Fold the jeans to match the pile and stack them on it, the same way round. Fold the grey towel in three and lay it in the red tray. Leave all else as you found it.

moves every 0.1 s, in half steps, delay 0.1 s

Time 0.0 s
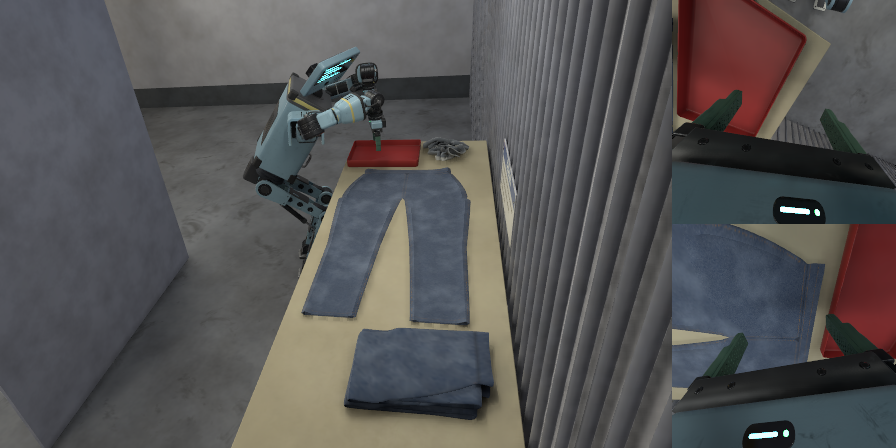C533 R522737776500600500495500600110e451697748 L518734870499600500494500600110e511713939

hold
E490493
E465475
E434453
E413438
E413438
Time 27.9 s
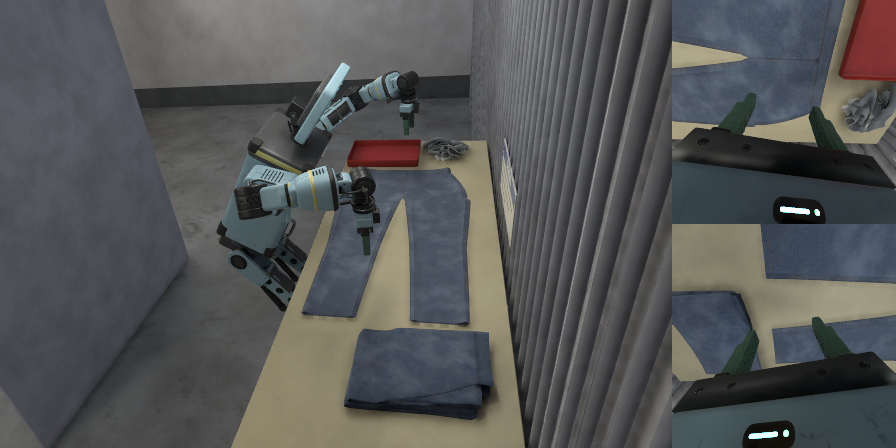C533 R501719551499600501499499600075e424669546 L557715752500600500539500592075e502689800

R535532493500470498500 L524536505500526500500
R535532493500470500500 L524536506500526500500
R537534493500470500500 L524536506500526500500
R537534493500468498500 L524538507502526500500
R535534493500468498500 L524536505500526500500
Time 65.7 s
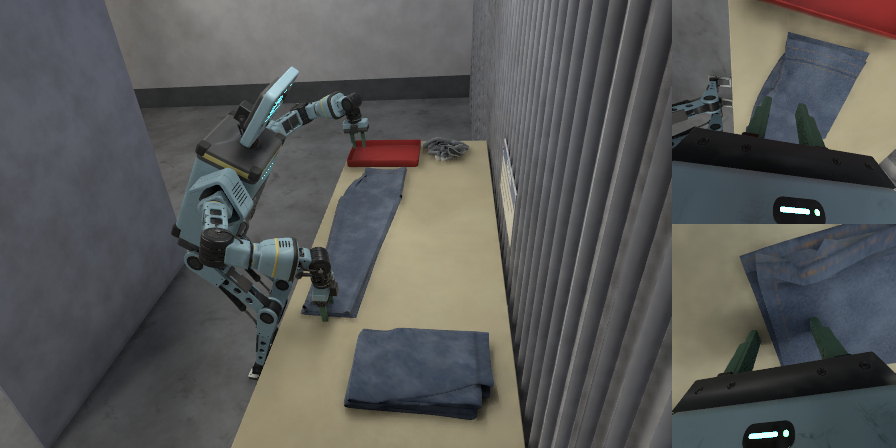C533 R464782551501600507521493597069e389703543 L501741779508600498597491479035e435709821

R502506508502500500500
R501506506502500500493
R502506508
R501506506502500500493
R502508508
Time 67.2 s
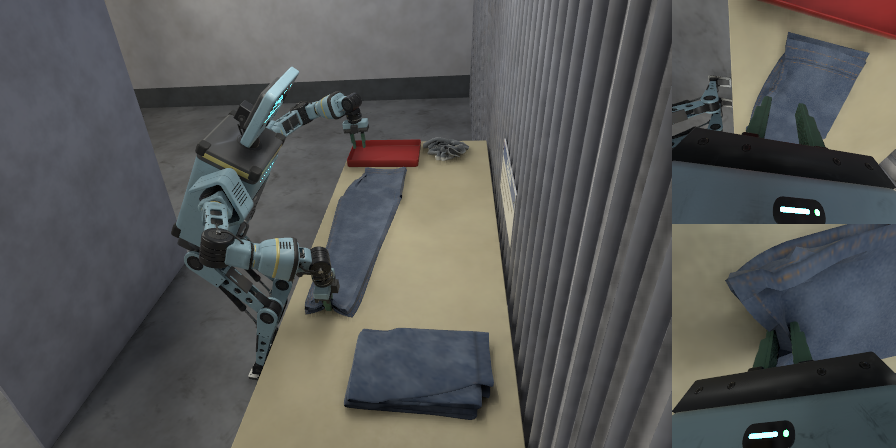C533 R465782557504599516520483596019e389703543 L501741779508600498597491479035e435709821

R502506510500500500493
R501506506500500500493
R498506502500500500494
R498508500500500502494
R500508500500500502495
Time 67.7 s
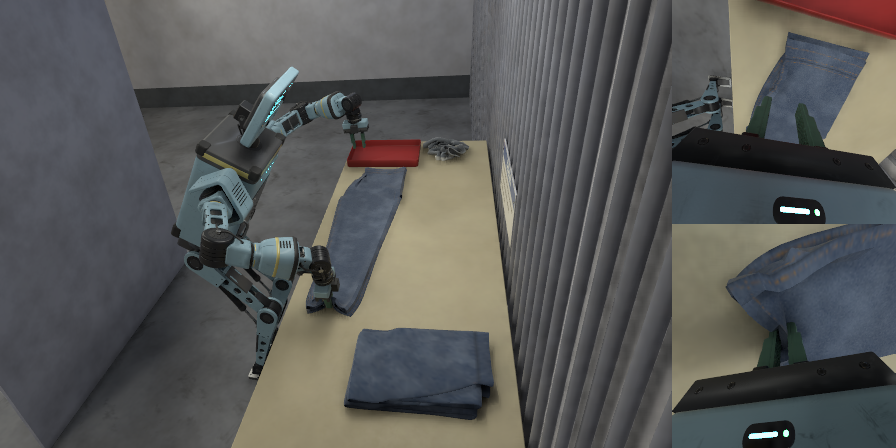C533 R465781559504598517521482596010e390703543 L501741779508600498597491479035e435709822

R500508500500500500495
hold
hold
hold
hold
R500494500498500500500
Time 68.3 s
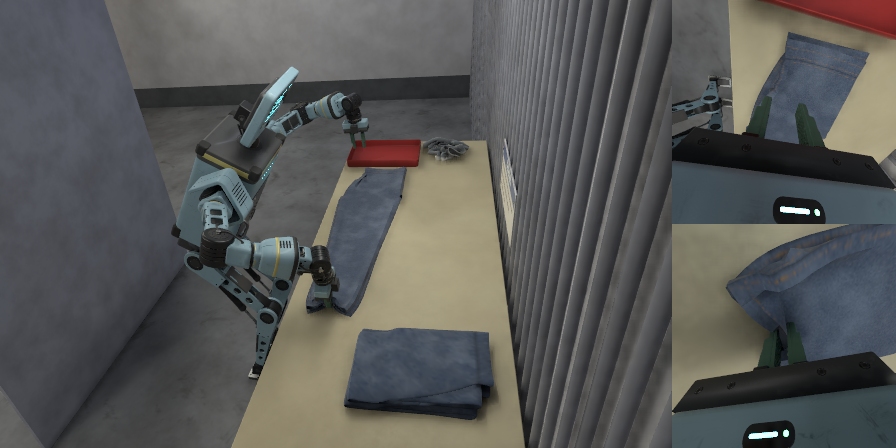C533 R465781559504598517521482596010e390703543 L501741779508600498597491479035e435709822

R500482500496500501500
R500468502495500503500
R501454506493500504500
R502446512490500502500
R503446514490500502500
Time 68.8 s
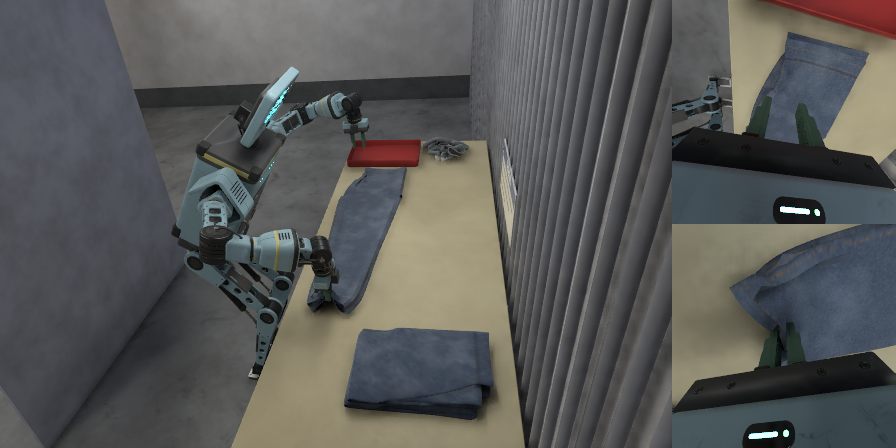C533 R466773560502599512521488597009e389701543 L501741779508600498597491479035e435709821

R505448515488500502500
R506452519484500503500
R505454524484500503500
R505454525487500505500
R507456527485500505500
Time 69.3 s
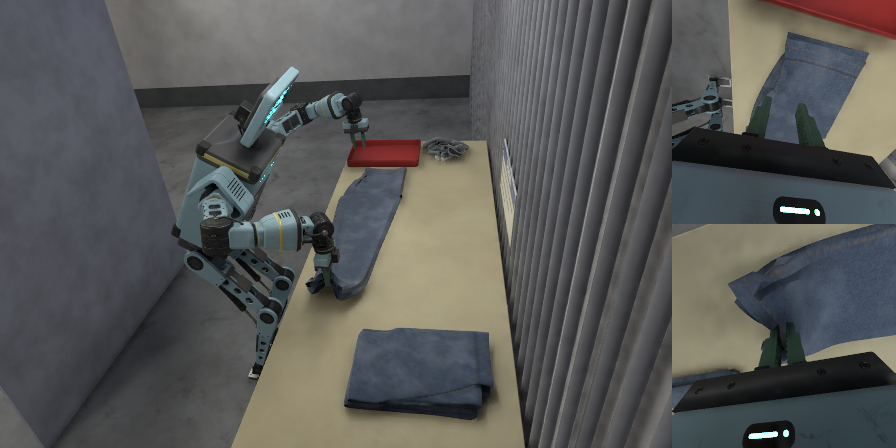C533 R467758566499600498521502598008e393692545 L501741779508600498597491479035e435709821

R508458531484500503500e529476514
R507460533484500503500
R507462535484500503500
R509464537482500504500
R508468539483500506500
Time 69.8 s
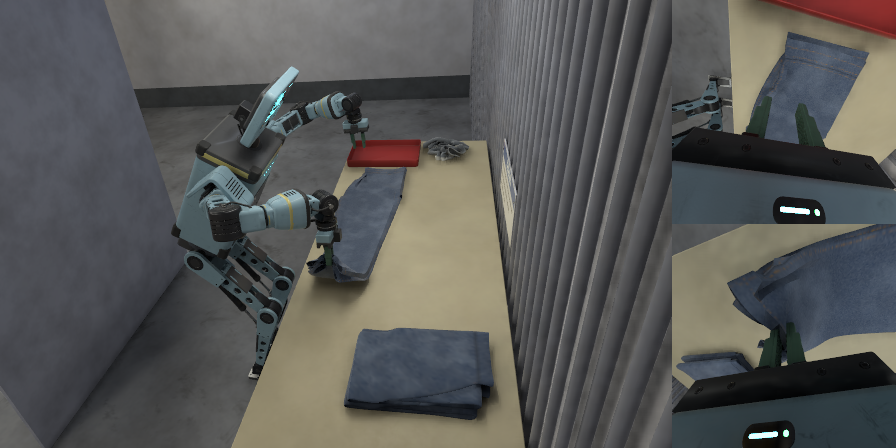C533 R469748574497599484521516596008e400686549 L501741779508600498597491479035e435708822

R508470541485500505500
R508472539486500503500
R509478533488500502500
R507484523490500502500
R503492514
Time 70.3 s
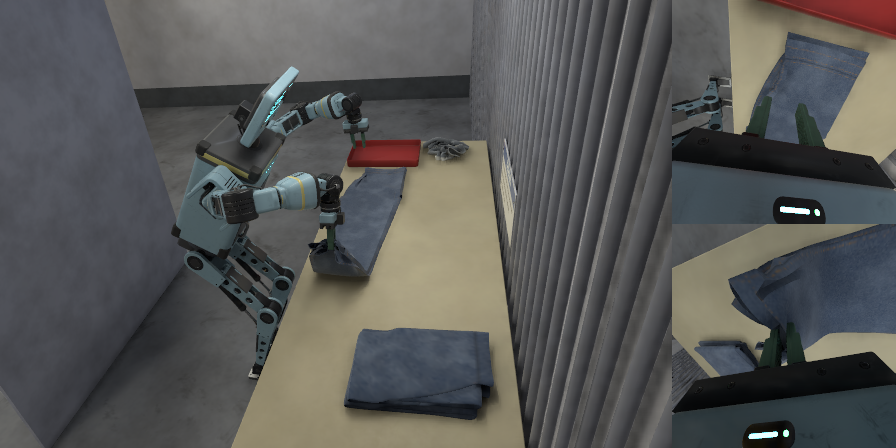C533 R471741585493596471520529593008e410678557 L501741779508600498597491479035e435708822

hold
hold
hold
hold
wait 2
B500502500
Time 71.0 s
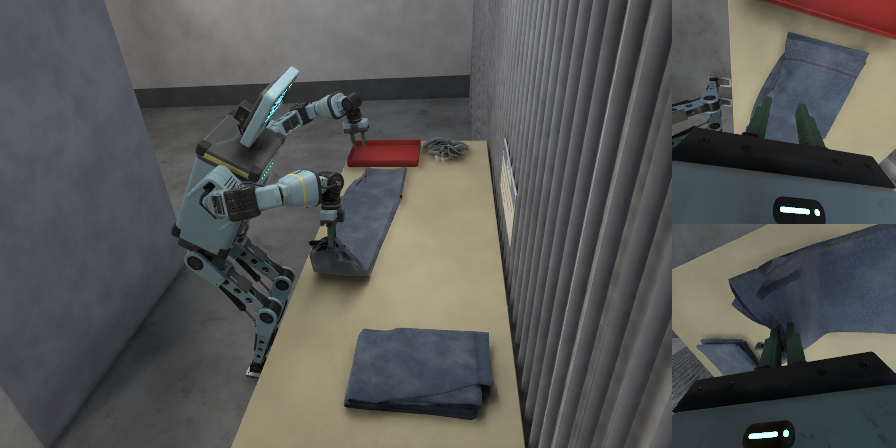C533 R471740586493595470520531593008e412676558 L501741779508600498597491479035e435708822

B500505500
B500509500
R500498502 B500513500
B500517500
B501521500
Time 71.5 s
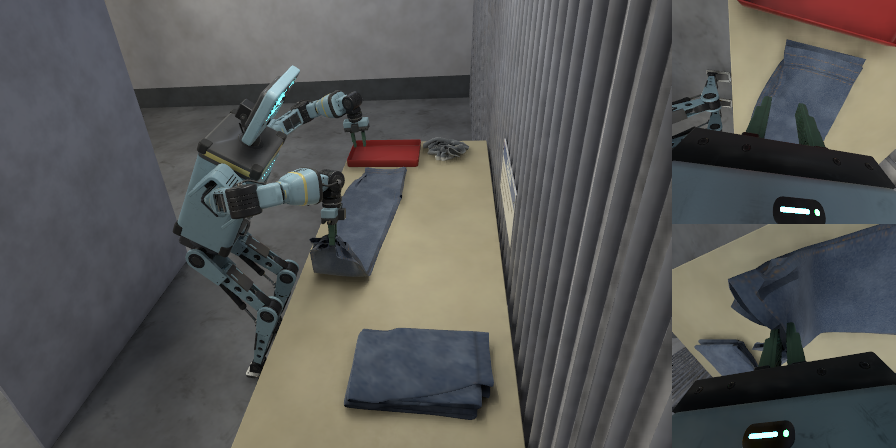C533 R472740590493595470520530593008e412676562 L502740783508600498597491479035e436708825

B501525500
B500528500
B500530500
B501532500
B501534500
